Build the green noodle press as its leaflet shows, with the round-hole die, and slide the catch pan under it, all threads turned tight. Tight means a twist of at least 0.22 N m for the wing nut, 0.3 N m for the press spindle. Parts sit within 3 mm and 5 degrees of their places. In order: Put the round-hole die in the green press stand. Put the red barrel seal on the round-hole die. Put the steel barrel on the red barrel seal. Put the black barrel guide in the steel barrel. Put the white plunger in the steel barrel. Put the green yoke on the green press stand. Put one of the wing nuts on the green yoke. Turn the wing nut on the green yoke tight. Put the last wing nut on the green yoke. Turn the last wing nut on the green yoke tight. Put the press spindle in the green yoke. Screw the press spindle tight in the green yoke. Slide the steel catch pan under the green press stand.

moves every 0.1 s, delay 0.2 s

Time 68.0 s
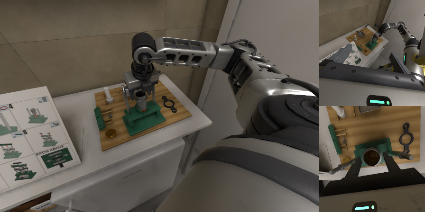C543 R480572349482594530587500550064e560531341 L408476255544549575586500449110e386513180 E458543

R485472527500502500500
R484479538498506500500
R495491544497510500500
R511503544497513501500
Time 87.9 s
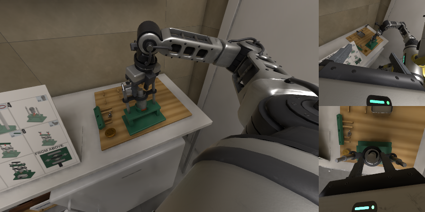C543 R480565348475594524571500571050e563529340 L408475255544549575586500449110e386512181 E458543

R500457500
R500460500
R500468500
R500479500
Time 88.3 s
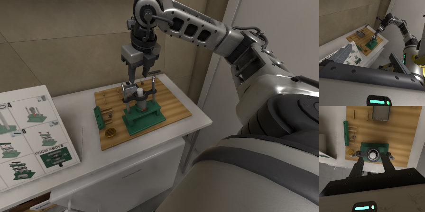C543 R480548349475594525570500571050e559522341 L408475255544549575586500449110e386512181 E458543

R500489500
hold
hold
hold
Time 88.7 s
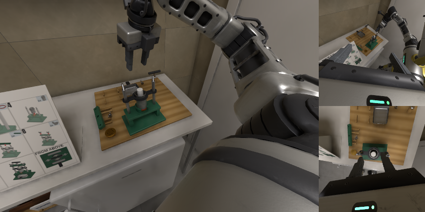C543 R480540348475594525570500571050e557520342 L408475255544549575586500449110e386512181 E458543

B497500503
B489500512
B477500525
R500498498 B464499538
R500498497 L501499496 B454498550
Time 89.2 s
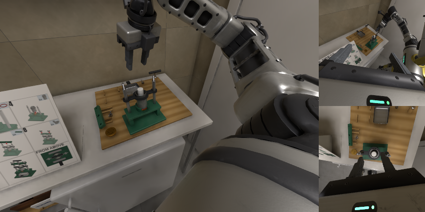C543 R480540348475594525571500571050e557520340 L408475255544549575586499449110e388512178 E458543

L501499497 B445497559
B439496565
B436496569
B435496571
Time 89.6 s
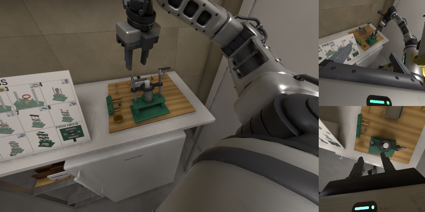C543 R479540348476594525571499571050e557520340 L408475255544549575586500449110e390512175 E458543

R499500500 B436496570
B440496565
R501500501 B447496558
B455497549
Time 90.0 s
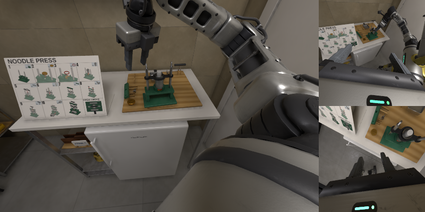C543 R479540348475594525570499571050e556520341 L408475255544549575586500449110e389512176 E458543

B465499539
B476500526
R499501501 B489500513
R500502502 L499501503 B501500504
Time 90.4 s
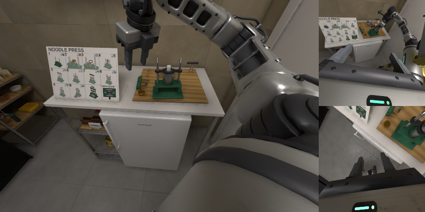C543 R479539348475594525571499571050e556520342 L408475255544549575586500450110e386512180 E458543

L500501504 B512500503
B522500505
B531500509
R499500501 B540501512
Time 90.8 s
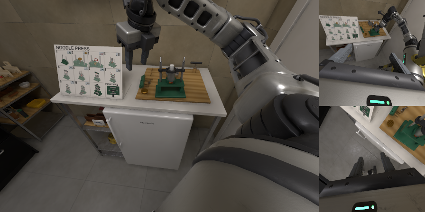C543 R479540348475593525571500571050e556520343 L408475255544549575586500450110e385512182 E458543

B548501514
B556501516
B561501517
B565501518
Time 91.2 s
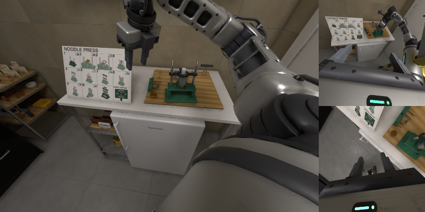C543 R480540348475594525571499571050e554520345 L408475255544549575586500450110e384512183 E458543

B568501519
B569501520
L499500500 B568501520
B566501519
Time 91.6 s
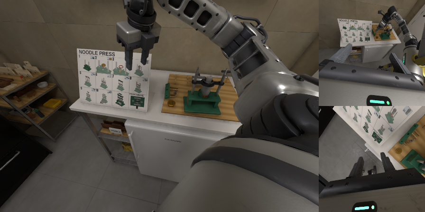C543 R480540348475594525571500571050e554520345 L408475255544549575586500450110e384512183 E458543

B563501517
B558501516
B552501515
B544501513
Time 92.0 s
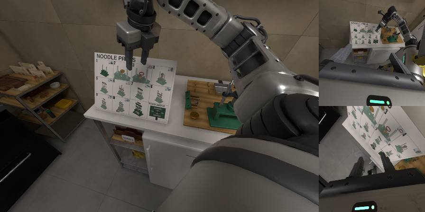C543 R480540348475594525571499571050e555520344 L408475255544549575586500449110e384512182 E458543

B535500510
B525500507
B515500504
hold
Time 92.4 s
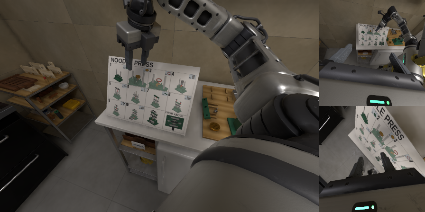C543 R480540348476594525571499571050e557520342 L408475255544549575586500449110e386512181 E458543

hold
hold
hold
hold
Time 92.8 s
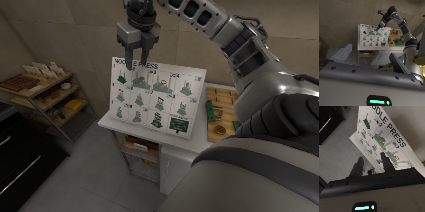C543 R480540348475594525571499571050e557520342 L408475255544549575586500449110e386512181 E458543

R504487503
R511475508
R524479518
R535492527
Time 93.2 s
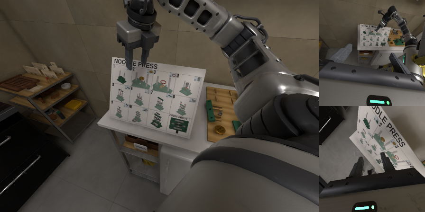C543 R481536349475594525571500571050e558519341 L408475255544549575586500449110e386512181 E458543

R541505531498502499500
R542513530496505498500
R541518529494508496500
R541520528494510494500
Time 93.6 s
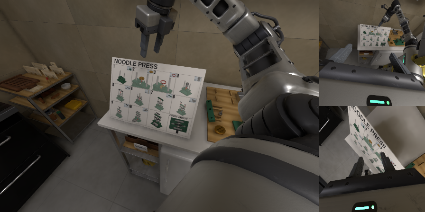C543 R495534361476594524572500569050e570522338 L408475255544549575586500449110e386512181 E458543

R542523526495513493500
R543525525498516494500
R542528524502518496500
R540529522505520499500
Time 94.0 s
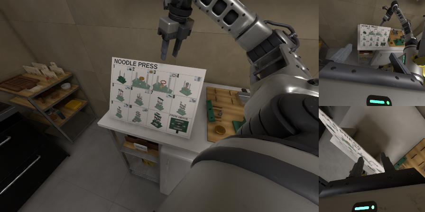C543 R513543372488597519582499557050e578525333 L408475255544549575586500449110e386512181 E458543

R538532519505522502500
R537533515503522503500
R533532510497520501500
R528529505490518498500
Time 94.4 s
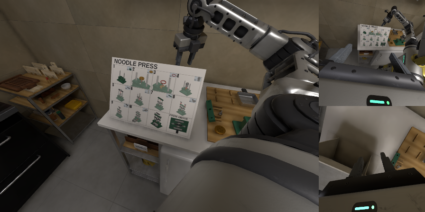C543 R530556382495596527596497529050e589527325 L408475255544549575586500449110e386512181 E458543

R522524501487514496500
R518520499486511494500
R516518498485510492500
R515517498485509491500
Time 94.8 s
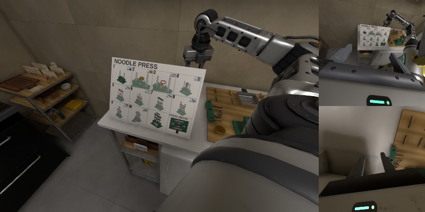C543 R542568383503599513600496505050e588528326 L408475255544549575586500449110e386512181 E458543

R515517497486508490500
R516517496486508490500
R516517496487508489500e484503512
R517519495487508488500e484503510
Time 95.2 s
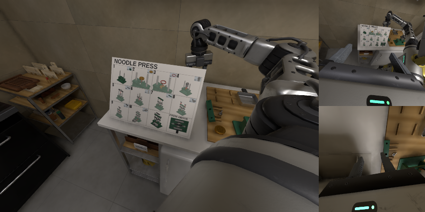C543 R549576382517598490598482495050e582530331 L408475255544549575586500449110e386512181 E458543

R519522494488508488500
R521527492488508488500
R521530489491507488500
R519530486493506490500
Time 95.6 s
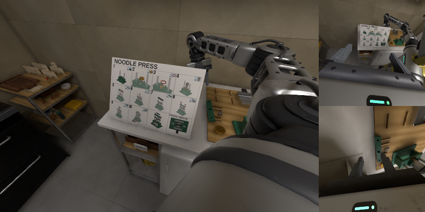C543 R557585380531590469593464488050e575532335 L408475255544549575586500449110e386512181 E458543

R515526486496505493500
R511520489499503496500
R506511494
R502503498500500500500
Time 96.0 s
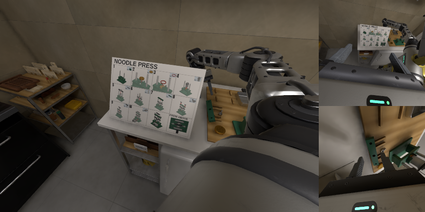C543 R564596374539582458586451484050e575536335 L408475255544549575586500449110e386512181 E458543

hold
hold
R502506497
R505513493
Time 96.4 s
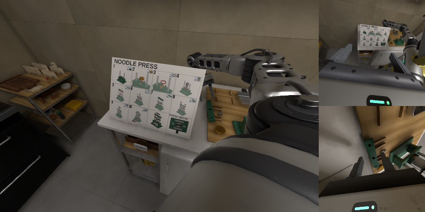C543 R565598374539582458585451484050e576536335 L408475255544549575586500449110e386512181 E458543

R507516491
R507516491
R507514492
R505510494
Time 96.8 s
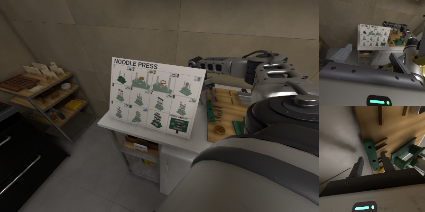C543 R567604370539582458585451484050e578536333 L408475255544549575586500449110e386512181 E458543

R503506497
hold
R500500500
hold
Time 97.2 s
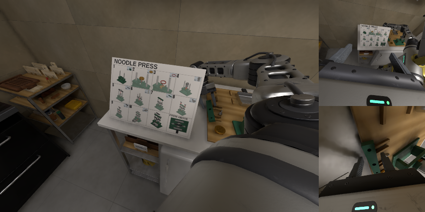C543 R569607369539582458585451484050e579537332 L408475255544549575586500449110e386512181 E458543

R500500500500500501460
R500500500500500500460
R500500500500500500460
R499500500500500500490
R499498500500500500490
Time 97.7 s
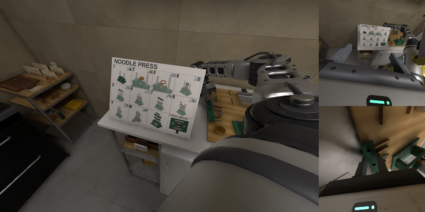C543 R569607369539582458585451484028e579537332 L408475255544549575586500449110e386512181 E458543

R500486498500500501490
R502471494501501502500
R507462485502503503500
R512459475503504504500
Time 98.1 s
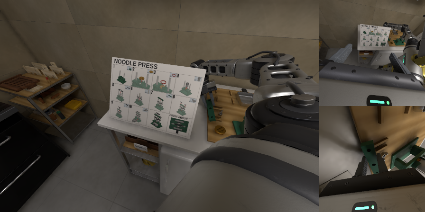C543 R569601367538583459586452483028e583534330 L408475255544549575586500449110e386512181 E458543

R515462468504505505500
R516466464504506506500
R516469462505507507500e534485455
R515470461505507508500e531482449
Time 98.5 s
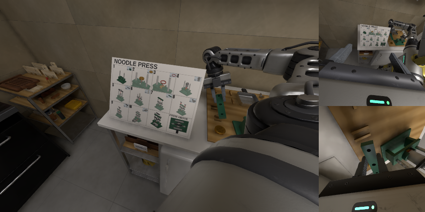C543 R575586355529588462588460474028e598525316 L408475255544549575586500449110e386512181 E458543

R511469461506508508500e525474447
R505467462508509508500e518466445
R491466466509509509500e510466450
R476467472509509509500e505477461
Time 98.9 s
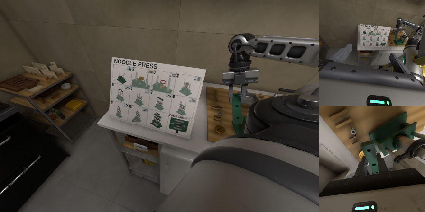C543 R580573339514594470588474460028e609515293 L408475255544549575586500449110e386512181 E458543

R462472483510509509500e503493478
R453479494510509509500e502503495
R448484502510509508500e499505511
R445488507509508507500e497505522
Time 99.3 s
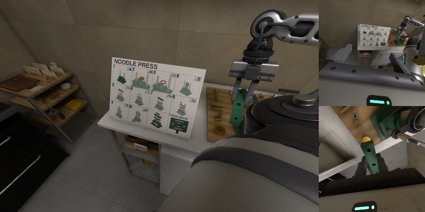C543 R566562331499599485584493446028e611510283 L408475255544549575586500449110e386512181 E458543

R445489508509507506500e494506530
R445490509508507506500e491508537
R446490509507506506500e485512545
R447491509506505505500
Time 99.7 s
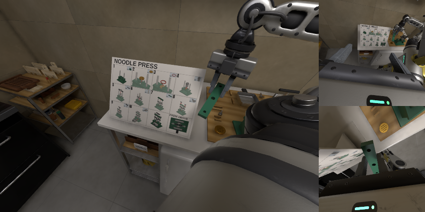C543 R543557334490599499577507437028e608512294 L408475255544549575586500449110e386512181 E458543

R451493507505504504500
R458496506504503503500
R470502504502502502500
R482507503501501501500
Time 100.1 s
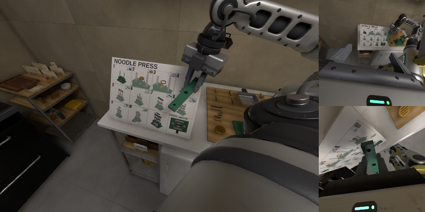C543 R523555337485599508573517433028e598520315 L408475255544549575586500450110e386512181 E458543

R492506501
R498502499500500501500
R500499499
hold
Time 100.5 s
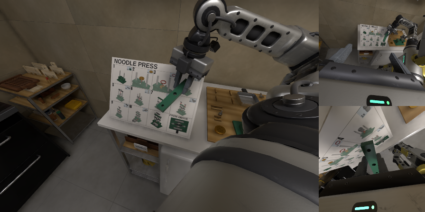C543 R518557337484598509572518433028e594524320 L408475255544549575586500449110e386512181 E458543

hold
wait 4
B499500497
B499500489
B500500476
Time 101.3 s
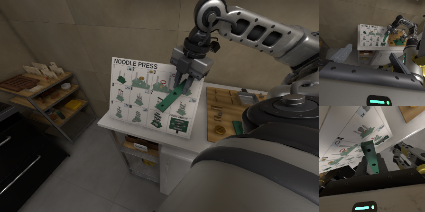C543 R518557337484598509572518433028e595523320 L408475255544549575586500449110e386512181 E458543

R501499500 B500500463
R501499500 B500500452
R502499499 L501500501 B500500442
B500500434
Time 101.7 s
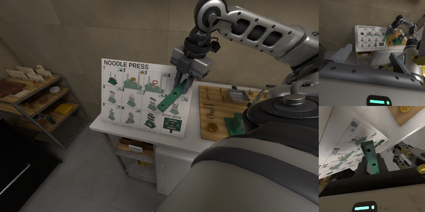C543 R518557337484598509572518433028e595523319 L408475255544549575586500449110e386512181 E458543

B500500428
B500500424
B500500423
B500500423
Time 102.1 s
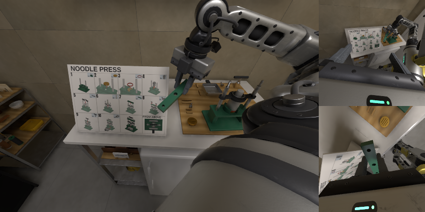C543 R518557337484598509572518433028e595523319 L408475255544549575586500449110e386512181 E458543

B500500426
B500500431
B500500438
B500500447
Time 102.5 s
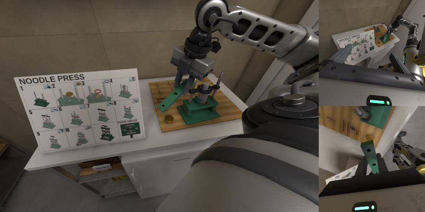C543 R518557337484598509572518433028e595523319 L408475255544549575586500449110e386512181 E458543

B500500457
B500500469
R499498500 B500500481
B500500491
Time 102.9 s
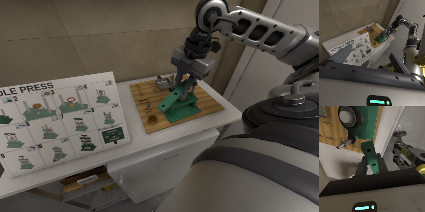C543 R518557337484598509572518433028e595523319 L408475255544549575586500449110e386512181 E458543

L499500498 B499500487
R499499500 B498500472
R501499500 L501500500 B497500454
R502499500 B496500441
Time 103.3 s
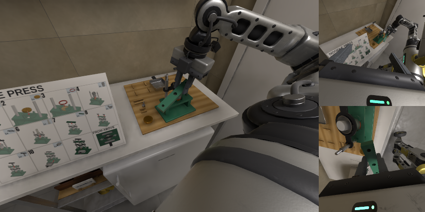C543 R518557337484598509572518433028e595523320 L408475255544549575586500449110e386512181 E458543

L501500501 B496500435
B496501435
R500499499 B496501442
B496500453
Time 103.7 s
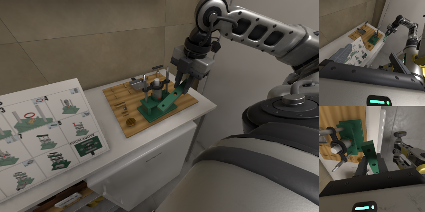C543 R518557337484598509572518433028e595523319 L408475255544549575586500449110e386512181 E458543

B498500469
B499500487
R497498500 L498500499
hold
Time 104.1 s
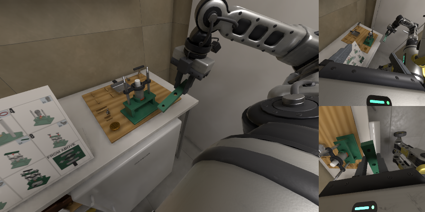C543 R518557337484598509572518433028e595523319 L408475255544549575586500449110e386512181 E458543

hold
R501499500
hold
L500500499
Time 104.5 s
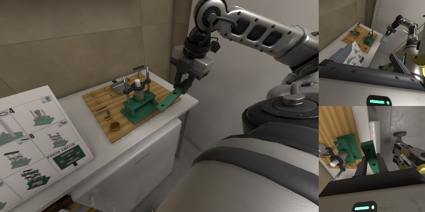C543 R518557337484598509572518433028e595523320 L408475255544549575586500449110e386512181 E458543

hold
hold
R489493509
R476489520
R464491529
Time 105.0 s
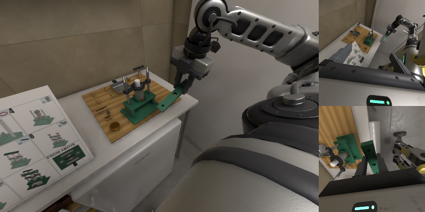C543 R516556339484598509572518433028e592525322 L408475255544549575586500449110e386512181 E458543

R459495534e448523535
R457495535497500501500e450509528
R458492535493500502500e454496522
R462489532488499504500e459487517
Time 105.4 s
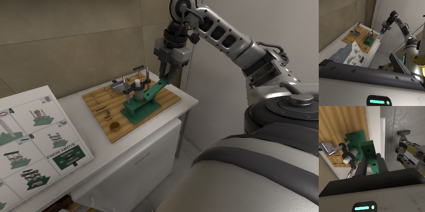C543 R500554352484598507572516432028e571535337 L408475255544549575586500450110e386512181 E458543

R467487528484499505500e464481513
R471486526484500505500e465480509 Le500500500
R474487525486500504500e465480506
R480495520490500503500e473489503
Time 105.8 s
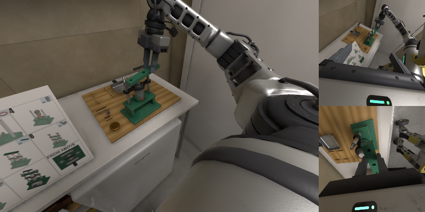C543 R486549365479597485572505431028e554528343 L408475255544549575586500450110e386512181 E458543

R487504513495501503500e484498502
R494505506e494501501
R499501502499500501500
hold
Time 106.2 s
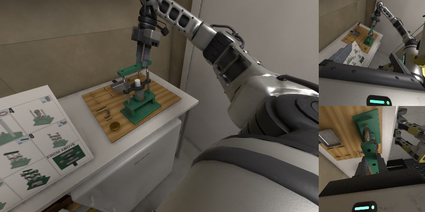C543 R480550371476594476571500430028e546526344 L408475255544549575586500449110e386512181 E458543

hold
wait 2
R499498500
hold
hold
